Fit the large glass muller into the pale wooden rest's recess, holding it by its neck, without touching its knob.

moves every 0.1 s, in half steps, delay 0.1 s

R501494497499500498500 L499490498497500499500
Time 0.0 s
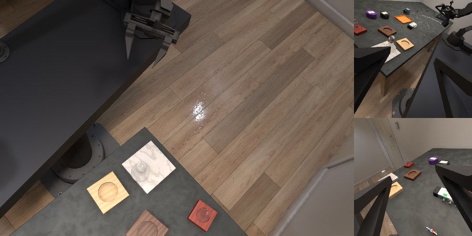C564 R440668240599509513513504401066 L499663362477538411403501525066

L501492497498500496500
L504502491499504485500
L512516480500510462500
L522536465503520430500
L532552451505532400500
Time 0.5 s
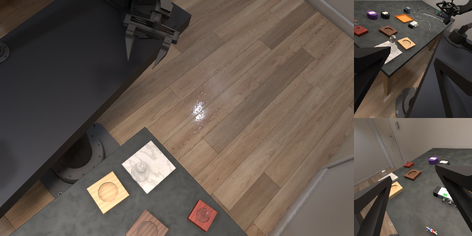C564 R439668240599509513513504401066 L500664362478540411404504526066

L540564435507546371500
L548574421506562349500
L550576407507576332500
L546576396506590322500
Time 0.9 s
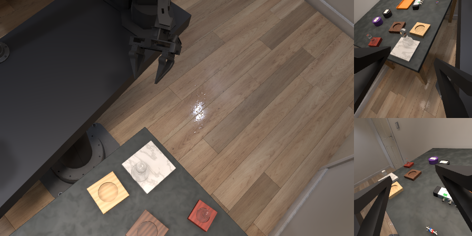C564 R439668240599509513513504401066 L506675354490555417434559547066

L536572387505598320500
L520566382503604325500
L503562384502604335500
L489558392499600352500
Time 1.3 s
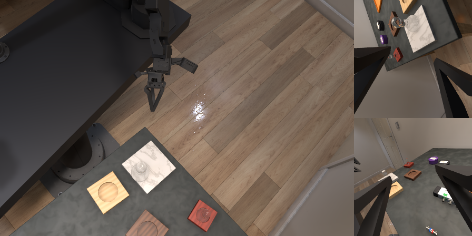C564 R439668240599509513513504401066 L513688339506562422536572560066

L477550403497590372500
L472540420495574398500
L471526438492556427500
L479510457494536455500
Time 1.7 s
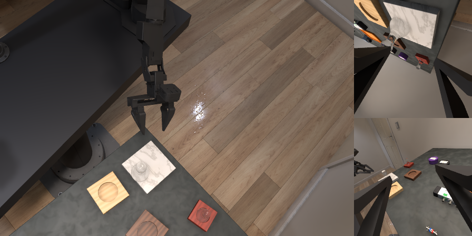C564 R439668240599509513513504401066 L512698327510558419592525529066

hold
hold
L495486487
hold
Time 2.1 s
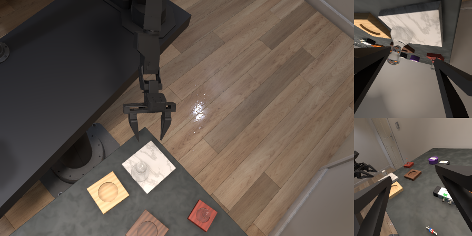C564 R439668240599509513513504401066 L509702322508555417599501510066

L493486483493502499500
L487488475487502498500
L477492462480504497500
L468494449473506496500
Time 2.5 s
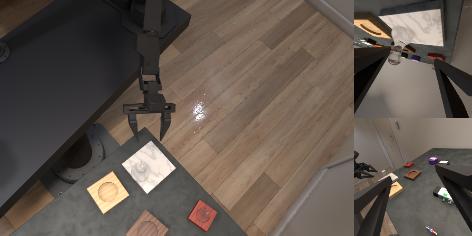C564 R439668240599509513513504401066 L509702321508554416600500509066

L463494440469508494500
L463494436467508493500
L470492437467508493500
L482492437469506494500
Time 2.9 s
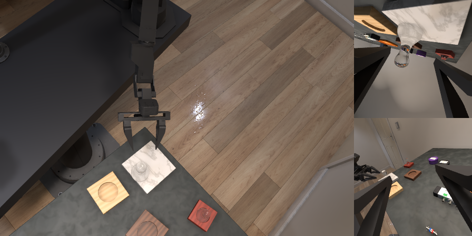C564 R439668240599509513513504401066 L504703314506543410600498506066

L493492440472506495500
L495492441472506495500
L497492445472506495500
L500492450475504495500
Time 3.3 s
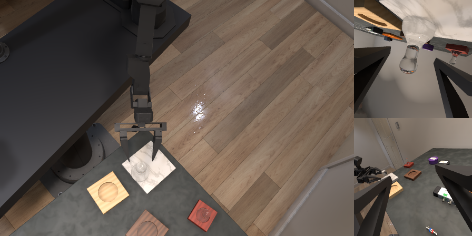C564 R439668240599509513513504401066 L502705307505532405600496503066

L501490461480504497500
L503486471
L503484480
hold
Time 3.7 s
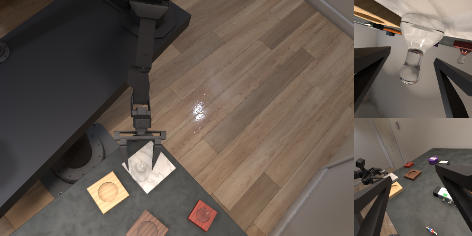C564 R439668240599509513513504401066 L502706300502522403600493501066

hold
L503482489494500501460
L502482492494500501460
L504482491494498501460
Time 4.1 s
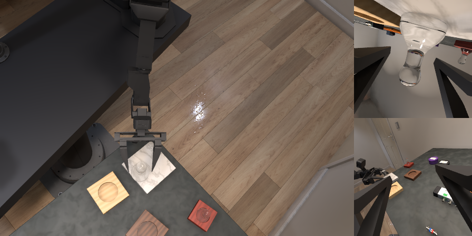C564 R439668240599509513513504401066 L502706300502522402600493501066

L502482492495498498464
hold
L501482493495500498500
hold
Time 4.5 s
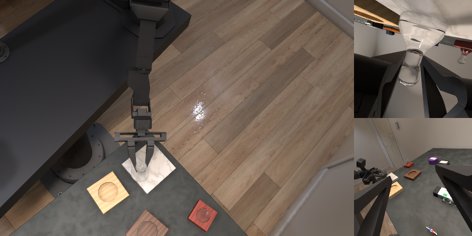C564 R439668240599509513513504401066 L502706300503521402600494501022

hold
L502446492493500499500
L502410492491498500500
L496374489
L481344481
L449346473493502499500
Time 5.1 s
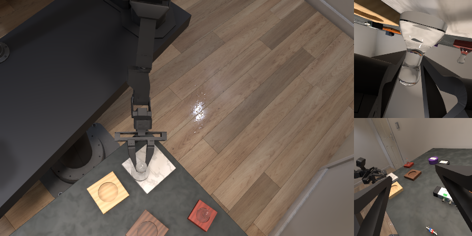C564 R439668240599509513513504401066 L502704300503523403600493502022

L418370463500504500500
L394414455513504500500
L384452454522504502500
L392470456520504503500
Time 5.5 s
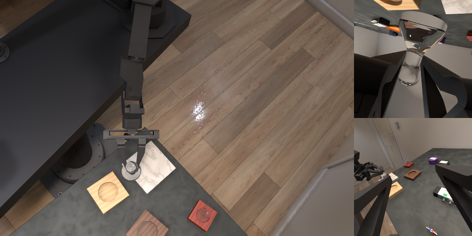C564 R439668240599509513513504401066 L494695296504530405600490501022

L410490460513504507500
L441508464
L467512464496500505500
L487512464490500503500
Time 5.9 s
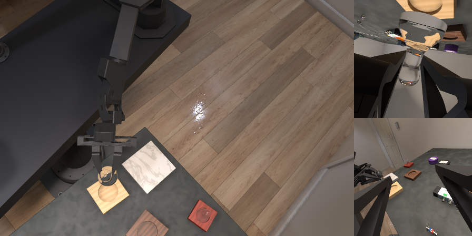C564 R439668240599509513513504401066 L480695291502541409600490498022

L499512464
L503500471488500500500
hold
L507476483
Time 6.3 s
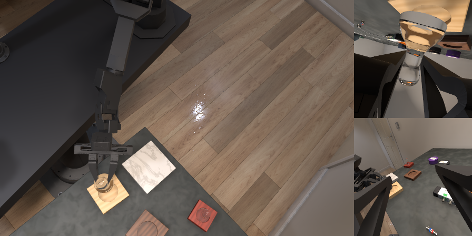C564 R439668240599509513513504401066 L479701288501540408600492498022

L506470485491498500500
hold
L511470483490498503500
L517472477
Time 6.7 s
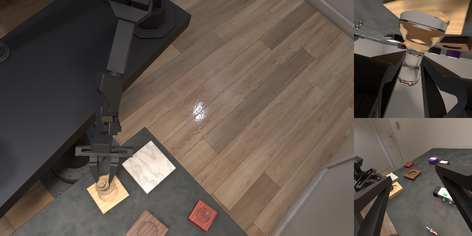C564 R439668240599509513513504401066 L479703287501539408600491498022

L518478474488500502500
L514482472487500500500
L508482473487500500500
L504480473486500499500
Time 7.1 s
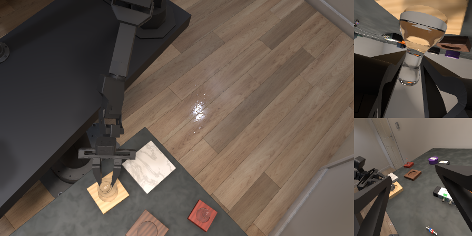C564 R439668240599509513513504401066 L481704285501537407600492498022

L503480480
L502486487487500500500
L499484494484502500500
L493482499480502502500
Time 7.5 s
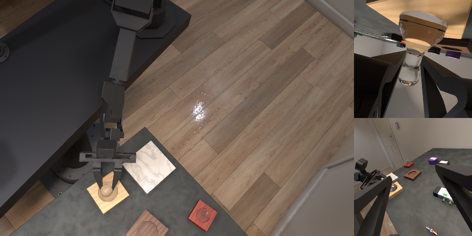C564 R439668240599509513513504401066 L481706283501535406600492498022

L493484504479502500500
L492488507479502500500
L492488507479504500500
L493488508482504501500
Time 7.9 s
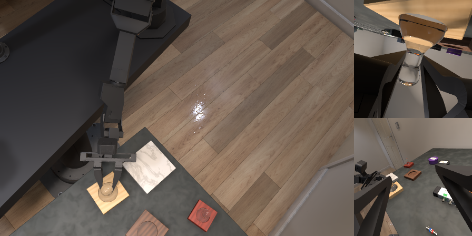C564 R439668240599509513513504401066 L481706284500528404600492498022

L494486506
hold
L496484500493500499500
hold
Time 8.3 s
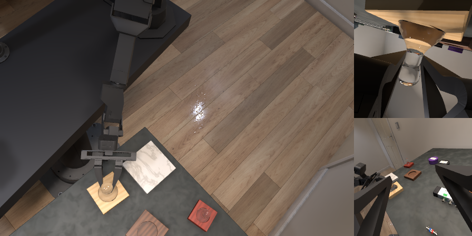C564 R439668240599509513513504401066 L480707285499521402600493497022

hold
L497486499496500500540
L497486499496500500540
L497486499497500499530
